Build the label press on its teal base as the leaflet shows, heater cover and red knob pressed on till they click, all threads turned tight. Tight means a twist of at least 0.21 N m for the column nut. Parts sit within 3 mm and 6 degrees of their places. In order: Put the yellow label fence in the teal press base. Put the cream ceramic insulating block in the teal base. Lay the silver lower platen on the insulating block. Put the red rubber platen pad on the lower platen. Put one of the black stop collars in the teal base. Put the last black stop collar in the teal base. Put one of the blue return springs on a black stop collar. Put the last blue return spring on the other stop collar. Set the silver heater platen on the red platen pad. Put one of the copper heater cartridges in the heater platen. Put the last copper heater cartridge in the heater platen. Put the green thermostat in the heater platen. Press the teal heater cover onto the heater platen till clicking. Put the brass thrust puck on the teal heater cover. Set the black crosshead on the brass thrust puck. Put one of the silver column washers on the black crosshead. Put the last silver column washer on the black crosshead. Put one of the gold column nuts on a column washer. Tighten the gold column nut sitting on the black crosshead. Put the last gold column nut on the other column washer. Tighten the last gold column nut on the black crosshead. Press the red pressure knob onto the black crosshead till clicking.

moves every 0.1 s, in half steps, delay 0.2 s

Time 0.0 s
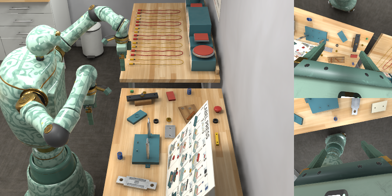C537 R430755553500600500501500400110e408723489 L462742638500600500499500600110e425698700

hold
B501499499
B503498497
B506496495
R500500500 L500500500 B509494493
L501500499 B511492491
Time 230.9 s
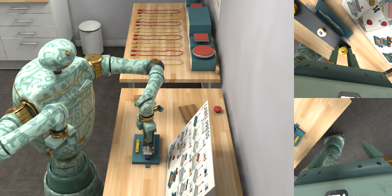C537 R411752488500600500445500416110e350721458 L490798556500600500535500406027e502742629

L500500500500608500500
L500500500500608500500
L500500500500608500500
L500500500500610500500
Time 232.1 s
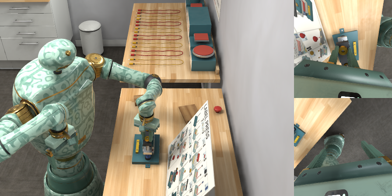C537 R411752488500600500445500416110e350721458 L490798557499600500415499552027e498763626

L497500500500520500500
hold
hold
L499500501499486501511
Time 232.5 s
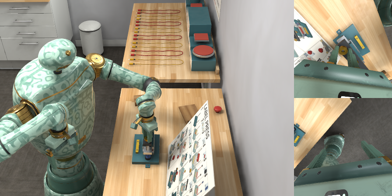C537 R411752488499600500445500416110e350721458 L490798557499600500441499581027e496767625

L499500501499468501500
L497500500500436500500e506486503
L499498499500406500500
L500498500500394500500
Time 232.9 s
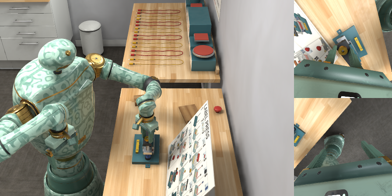C537 R411752488499600500445500416110e350721458 L490798557499600500427499569038e497766625

L500498500497392500500
L499498501497392500500e508474509
L499498501499394501500
L500498500500390500500
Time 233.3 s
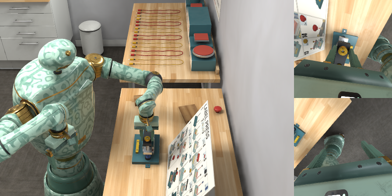C537 R411752488500600500445500416110e350721458 L490798556499600499400499496038e499760627

L500500500499390499500
L500498500499392499500
L500498500499394501500
L500498500499392501500e503476503
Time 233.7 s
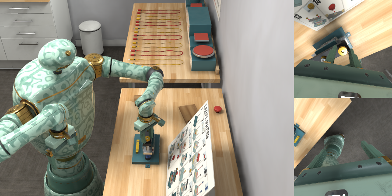C537 R411752488499600500445500416110e350721458 L490798556501600499436500423038e501753628

L501498501499392499500
L499500501500390500500
L499498501499390501500
L500498500497392500500
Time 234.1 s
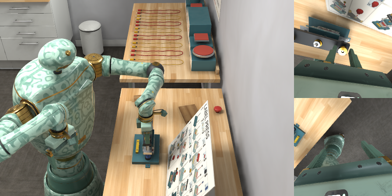C537 R411752488499600500445500416110e350721458 L490798556502600499513499401038e502747629

L500498503500394500500
L499498501500394500500
L500498500499392501500
L499498501499392501500
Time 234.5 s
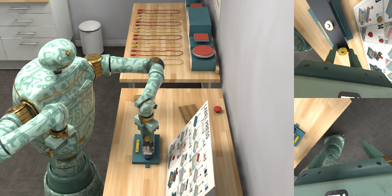C537 R411752488499600500445500416110e350721458 L490798556502600500582499442038e502739628

L500498503500390500500
L499500501499392499500
L500500500499392499500
L500498500499392501500e497478497
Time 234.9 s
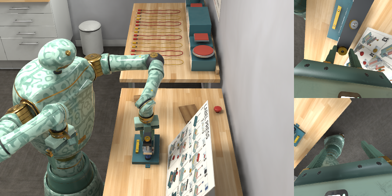C537 R411752488499600500445500416110e350721458 L490798556501600501598498522038e501732627

L499498501499392501500
L499498501499392501500
L497498500499392499500
L497498500499392499500
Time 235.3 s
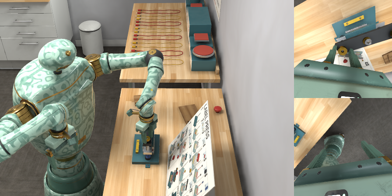C537 R411752488499600500445500416110e350721458 L490798556500600501550499587038e501727627

L499498501499400501500
L500498500499438501500
L500500500500478500500
hold
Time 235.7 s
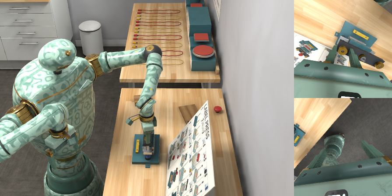C537 R411752488500600500445500416110e350721458 L490798556500600500477500597038e499720625

hold
L499498501500516500462
L499498501500534500500
L500500500499564501500
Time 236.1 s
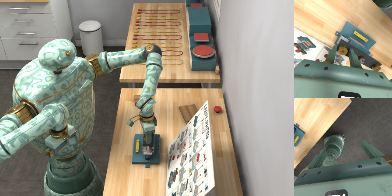C537 R411752488499600500445500416110e350721458 L490798556500600501474499597038e499719625

L499500501499594501500
L499500501500606500500
L500500500500608500500
L500500500500610500500
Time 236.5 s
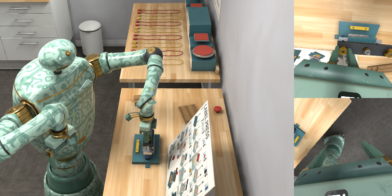C537 R411752488500600500445500416110e350721458 L490798556499600500529500596025e500723626

L501500501500608500500
L501500501500606500500
L500500500500606500500
L500500500500610500500
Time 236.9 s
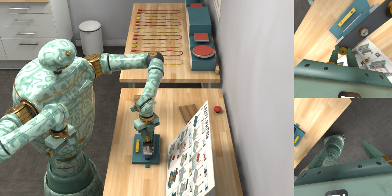C537 R411752488500600500445500416110e350721458 L490798556500600501590500543025e501730627

L500500500500608500500
L500500500500608500500
L500500500500608500500
L500500500500608500500
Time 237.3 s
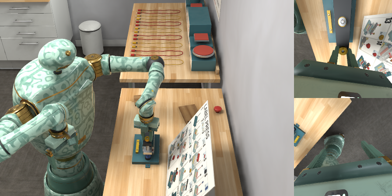C537 R411752488500600500445500416110e350721458 L490798556500600500593500463025e502737628

L500500500500608500500
L500500500500610500500
L500500500500610500500
L500500500500608500500
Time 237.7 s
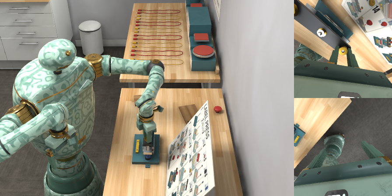C537 R411752488500600500445500416110e350721458 L490798556500600500535500406025e502743628

L500500500500608500500e496536496
L500500500500610500500
L500500500500608500500
L499500501500608500500
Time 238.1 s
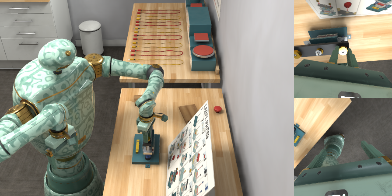C537 R411752488500600500445500416110e350721458 L490798556500600500455500411025e501750628

L499500501500608500500
L499500501500608500500e491536492
L499500501500608500500
L499500501500608500500
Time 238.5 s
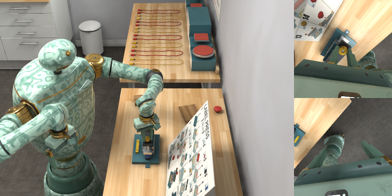C537 R411752487500600500445500416110e350721458 L490798556499600500404499474025e500757628

L499500501500608500500
L499500501500608500500e487536488
L499500501500600500500
L499500501500562500500
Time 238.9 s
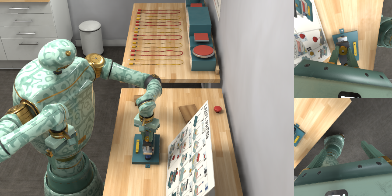C537 R411752487500600500445500416110e350721458 L490798557499600500415499553025e498764626

L499500501500522500500
hold
hold
L499500501500486500513
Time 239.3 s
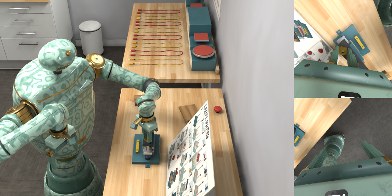C537 R411752488500600500445500416110e350721458 L490799557499600500441499581025e496768625

L499500501500468500500
L499498501500436500500
L500498500499406499500e509476508
L499498499497392500500
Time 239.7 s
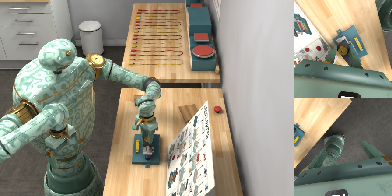C537 R411752488499600500445500416110e350721458 L490799557499600500428499569038e496767625

L500498500497392500500
L500498500499392501500
L500500500499390501500
L500498500500392500500e506474505
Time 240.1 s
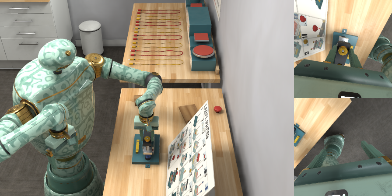C537 R411752488500600500445500416110e350721458 L490798556500600499400500496038e499761627

L499498501500392500500
L499498501497394500500
L500498500499392499500
L500498500500392500500
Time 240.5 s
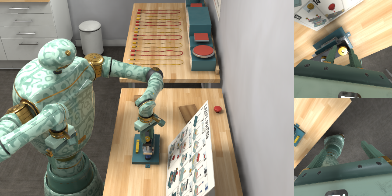C537 R411752488500600500445500416110e350721458 L490798556500600499436500423038e500754628

L500498500499392501500
L499500501497394500500
L500500503499392499500
L501498501500392500500
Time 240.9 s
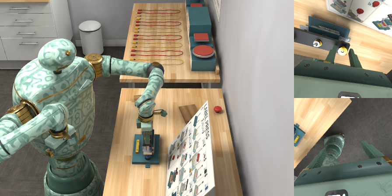C537 R411752488499600500445500416110e350721458 L490798556501600499513499401038e501747629

L500498500499392501500e501476499
L499498501499392501500
L499498501499390501500
L499498501500392500500
